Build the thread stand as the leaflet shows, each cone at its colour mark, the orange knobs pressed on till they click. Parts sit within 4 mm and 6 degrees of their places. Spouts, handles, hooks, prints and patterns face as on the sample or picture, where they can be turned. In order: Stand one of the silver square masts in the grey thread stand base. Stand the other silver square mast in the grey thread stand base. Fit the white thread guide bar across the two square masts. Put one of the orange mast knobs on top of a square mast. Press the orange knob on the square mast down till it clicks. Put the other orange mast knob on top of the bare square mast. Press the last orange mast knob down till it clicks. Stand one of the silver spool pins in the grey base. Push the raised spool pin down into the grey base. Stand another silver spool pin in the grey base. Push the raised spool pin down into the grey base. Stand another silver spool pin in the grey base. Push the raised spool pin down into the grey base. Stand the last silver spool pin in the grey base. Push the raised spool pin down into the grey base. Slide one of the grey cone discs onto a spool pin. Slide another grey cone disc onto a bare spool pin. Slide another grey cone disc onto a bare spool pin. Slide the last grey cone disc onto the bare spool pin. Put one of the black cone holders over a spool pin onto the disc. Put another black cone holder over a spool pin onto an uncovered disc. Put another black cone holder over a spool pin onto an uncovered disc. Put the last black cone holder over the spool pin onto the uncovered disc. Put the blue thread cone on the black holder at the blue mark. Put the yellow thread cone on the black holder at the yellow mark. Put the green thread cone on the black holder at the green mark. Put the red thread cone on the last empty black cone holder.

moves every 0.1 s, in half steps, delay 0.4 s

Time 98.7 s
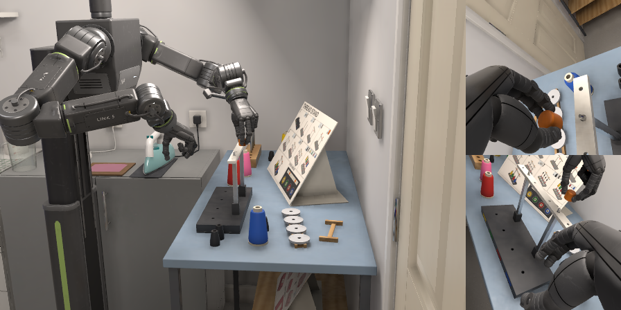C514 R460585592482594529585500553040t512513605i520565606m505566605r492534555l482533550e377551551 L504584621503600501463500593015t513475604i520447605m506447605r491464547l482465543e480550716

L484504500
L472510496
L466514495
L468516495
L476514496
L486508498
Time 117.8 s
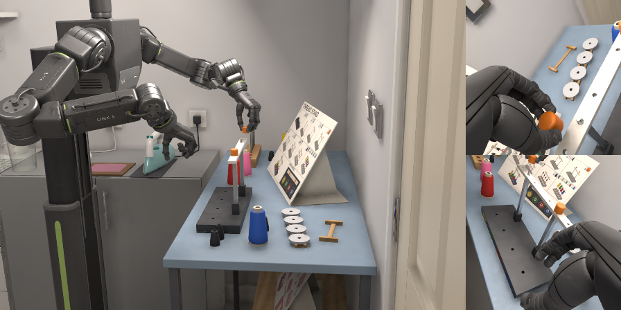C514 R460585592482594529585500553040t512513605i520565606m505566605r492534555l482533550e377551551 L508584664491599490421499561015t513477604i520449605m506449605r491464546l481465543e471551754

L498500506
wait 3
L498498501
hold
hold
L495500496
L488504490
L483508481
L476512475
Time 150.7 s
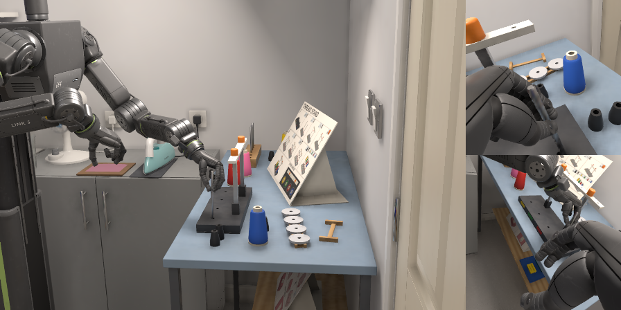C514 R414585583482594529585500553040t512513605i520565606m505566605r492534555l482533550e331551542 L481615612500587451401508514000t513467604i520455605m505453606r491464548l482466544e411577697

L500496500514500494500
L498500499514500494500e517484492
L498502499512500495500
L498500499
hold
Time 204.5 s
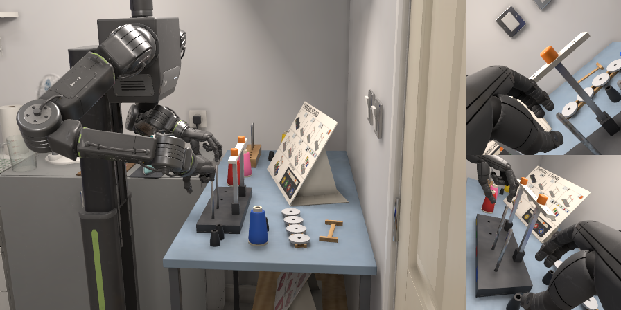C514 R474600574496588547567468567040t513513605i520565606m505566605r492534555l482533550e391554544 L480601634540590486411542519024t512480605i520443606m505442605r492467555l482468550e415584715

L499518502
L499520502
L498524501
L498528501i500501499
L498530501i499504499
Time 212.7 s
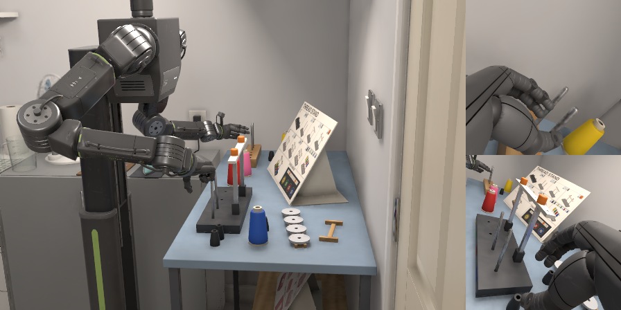C514 R474600575496588547567468567040t513513605i520565606m505566605r492534555l482533550e391554544 L513617798596524511512500401018t512476605i520445606m506445606r492467555l482468550e425588717

Lt500493500i499506500m500506500
Lt500496498i499503499m500502499
Lt501491497i499504498m500503498
Lt501489495m499504497r500500498l501500498
Lt501489496
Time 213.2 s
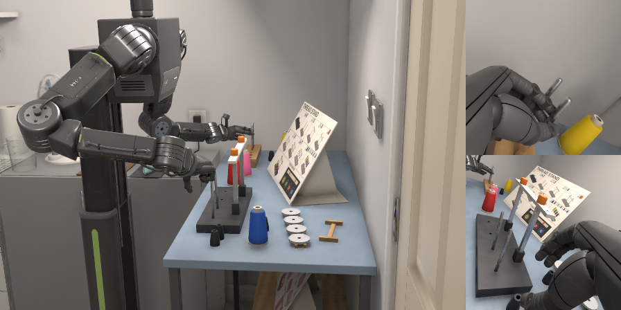C514 R474600575496588547567468567040t513513605i520565606m505566605r492534555l482533550e391554544 L515617798596524511512500401004t512470606i521453606m506452606r492467555l482468550e427588717

Lt501490497r500500497
Lt501491497i499504498l500500498
L500496500
L499486502r500500498l500500498
L499468502498500499500
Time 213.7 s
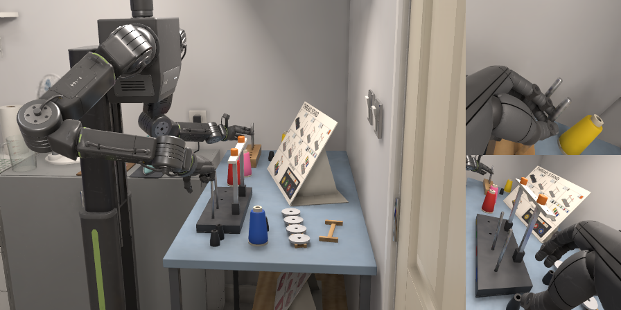C514 R474600575496588547567468567040t513513605i520565606m505566605r492534555l482533550e391554544 L515617798596524511512500401003t512468605i520453606m505452605r492467553l483468548e427588717

L499448502
L500442500i499504499r500499498l500499499
L500448500
L502464499e475482524
L500480500
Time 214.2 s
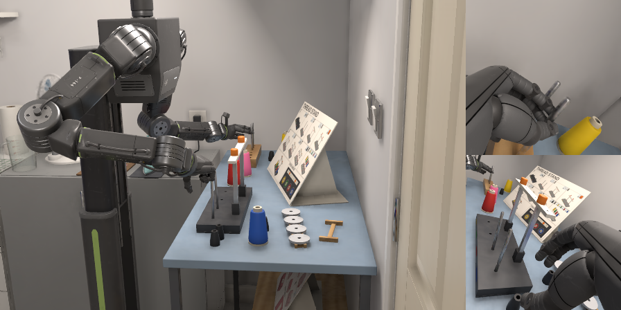C514 R474600575496588547567468567040t513513605i520565606m505566605r492534555l482533550e391554544 L515614798596524512512499401003t512468605i520453605m505452605r492467551l482467546e424587720

Lr499499499l500499499
hold
hold
hold
hold
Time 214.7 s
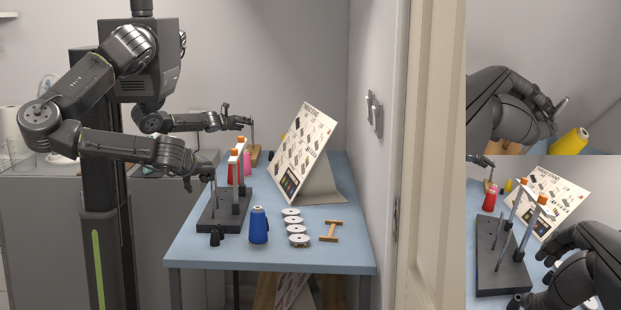C514 R474600575496588547567468567040t513513605i520565606m505566605r492534555l482533550e391554544 L515606798596524511512499401003t512468605i520453605m505452605r492466549l482466544e419584724

hold
L501500498
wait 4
Le496496507
Le489490518
Le484484527
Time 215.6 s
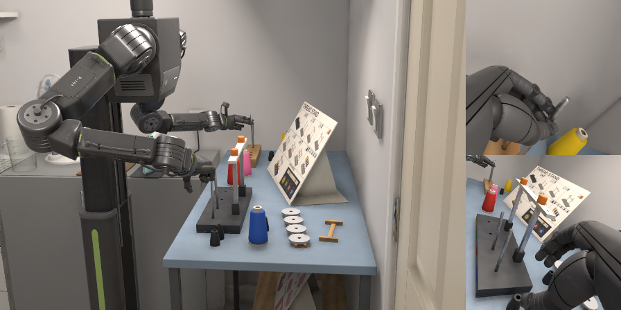C514 R474600575496588547567468567040t513513605i520565606m505566605r492534555l482533550e391554544 L515606798596524511512499401003t512468605i520453605m505452605r491465548l482466544e419584724

Le483480533
Le482478534
hold
hold
hold
hold
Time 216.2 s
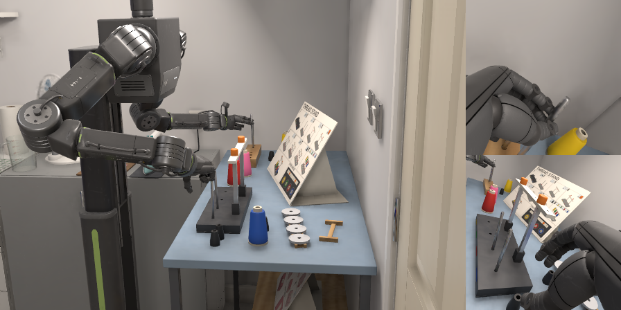C514 R474600575496588547567468567040t513513605i520565606m505566605r492534555l482533550e391554544 L515606798596524511512499401003t512468605i520453605m505452605r491465548l482466544e416581729

hold
L499498489500502500500
L498494477500504500500
L497486451500508500500e477496479
L496474431500512500500e465494470
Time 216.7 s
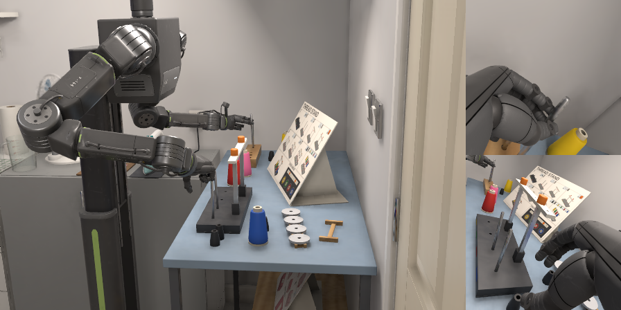C514 R474600575496588547567468567040t513513605i520565606m505566605r492534555l482533550e391554544 L515606798596524511512499401003t512468605i520453605m505452605r491465548l482466544e415580730

L499458406500520500500e454486473
L503444393502528501500
L503436383502534501500t500491497r500499500
L504430381502538501500e441452511
L505432377501544502500e445448518
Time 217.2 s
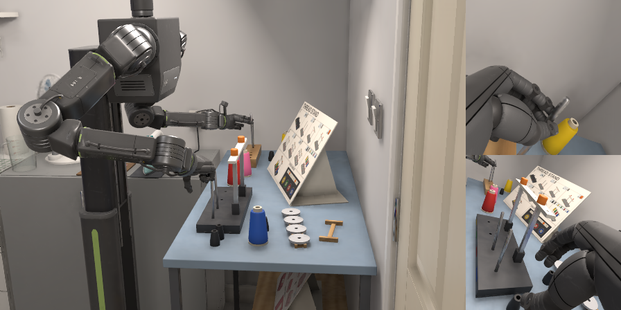C514 R474600575496588546567468567040t513513605i520565606m505566605r492534555l482533550e391554544 L515602788597524505506499400003t512468605i520453605m505452605r491465548l482466544e410579726

L503436376501546502500e451442528
L497446375502550501500e454438533
L489458375502550501500
L482472377502552501500
L475484379502552501500
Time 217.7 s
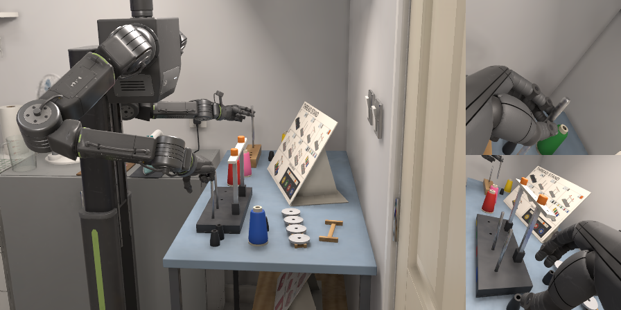C514 R474600575496588547567468567040t513513605i520565606m505566605r492534555l482533550e391554544 L515589762595526481480500402003t512468605i520453605m505452605r491464548l482466544e398569729

L470498382503552503500
L467508385503552503500
L465516387501552502500
L462520388501552502500
L461524387501552502500
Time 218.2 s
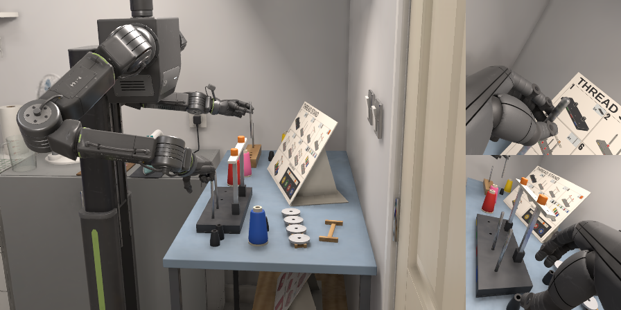C514 R474600575496588547567468567040t513513605i520565606m505566605r492534555l482533550e391554544 L511584736582527450448501415003t512468605i520453605m505452605r491464548l482466544e391558733

L459524387501552502500
L459526385501552502500
L460526381503552503500e524494540
L461526377503550503500e536502543
L461526371503550503500
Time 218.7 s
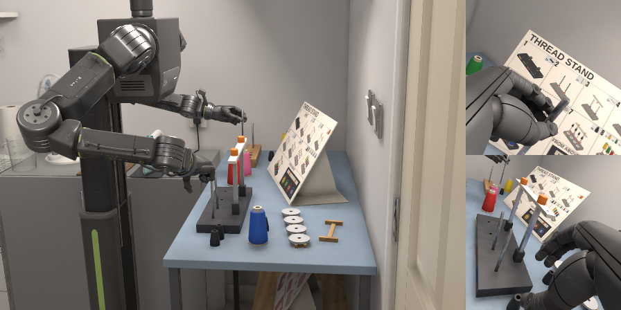C514 R474600574496588547567468567040t513513605i520565606m505566605r492534555l482533550e391554544 L502588710557530423420501441003t512468605i520453605m505452605r491464548l482466544e389552738

L461528369501548502500
L462530367501546502500
L464534368503542503500
L467540373503538503500
L473548387504532501500
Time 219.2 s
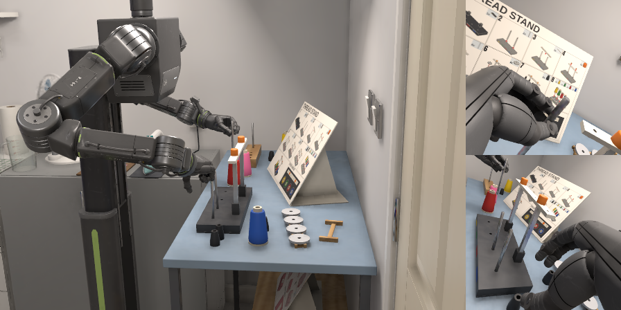C514 R474600574496588547567468567040t513513605i520565606m505566605r492534555l482533550e391554544 L494593686531531410405501467003t512468605i520453605m505452605r491464548l482466544e396553746

L480554407502526501500
L487548434502518501500
L493538459502512501500
L496524478502508501500
hold
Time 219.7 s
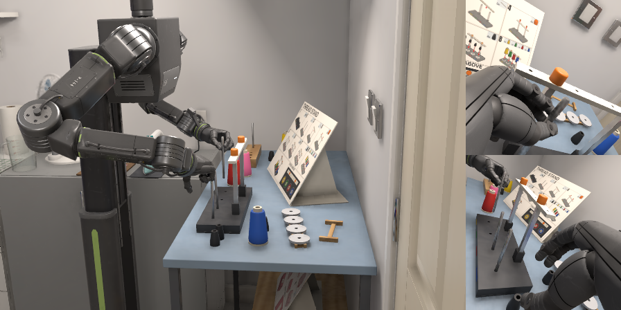C514 R474600574496588546567468567040t513513605i520565606m505566605r492534555l482533550e391554544 L488601661509532406400500491003t512468605i520453605m505452605r491464548l482466544e411564749

hold
hold
hold
hold
hold
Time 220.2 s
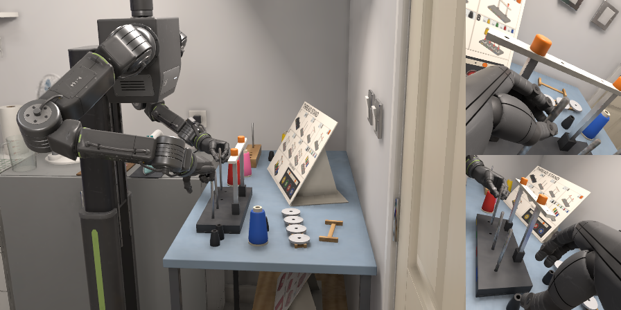C514 R474600574496588547567468567040t513513605i520565606m505566605r492534555l482533550e391554544 L486606655503533406400500497003t512468605i520453605m505452605r491464548l482466544e416568748

L501504498498500499500
L501512496
L503522490494500498500
L501528488492500498500
L501528488
L500522492
L501514496498500499500
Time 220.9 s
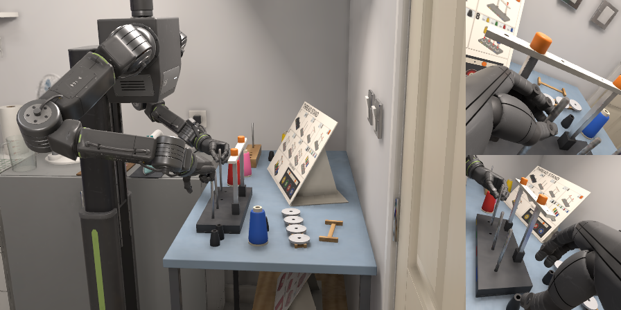C514 R474600574496588547567468567040t513513605i520565606m505566605r492534555l482533550e391554544 L486607654503532405400500497003t512468605i520453605m505452605r491464548l482466544e415569746

hold
Lt502491498i499505499
hold
hold
hold
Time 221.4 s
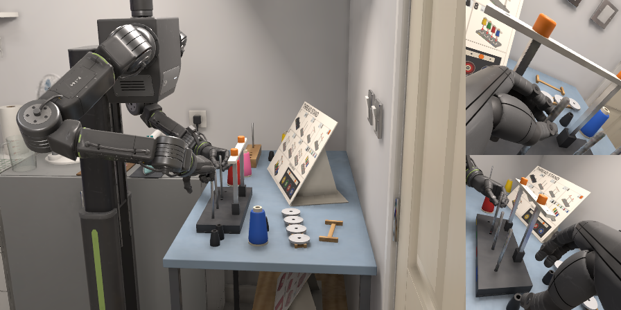C514 R474600574496588547567468567040t513513605i520565606m505566605r492534555l482533550e391554544 L487611652503529404400501497003t512468605i520453605m505452605r491464548l482466544e412572740

L498500499
L496500499
hold
hold
hold
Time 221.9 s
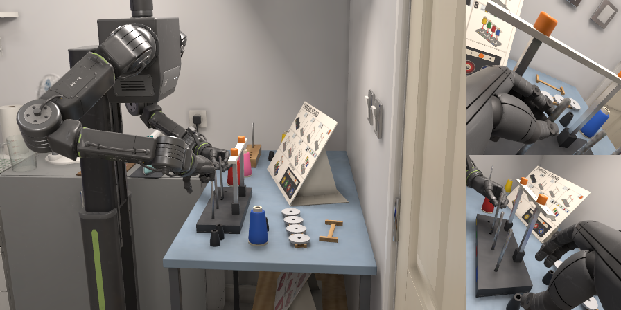C514 R474600574496588547567468567040t513513605i520565606m505566605r492534555l482533550e391554544 L487612652503529404400501497003t512468605i520454606m505452605r491464548l482466544e412572740

L500498500
hold
hold
L499502502
hold
L499506502
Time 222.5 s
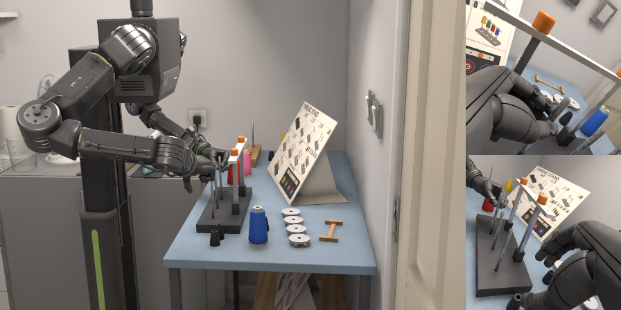C514 R474600574496588547567468567040t513513605i520565606m505566605r492534555l482533550e391554544 L486611652503529404400501497003t512468605i520454606m505452605r491464548l482466544e412572740

L501508502
L501510502
L501510502
hold
hold
hold
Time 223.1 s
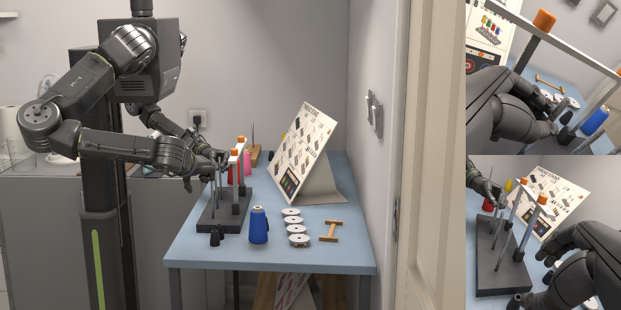C514 R474600574496588547567468567040t513513605i520565606m505566605r492534555l482533550e391554544 L486612652503529404400501497003t512468605i520454606m505452605r491464548l482466544e412572739

Lt500491497i498505498
hold
hold
L499498502
L499496502
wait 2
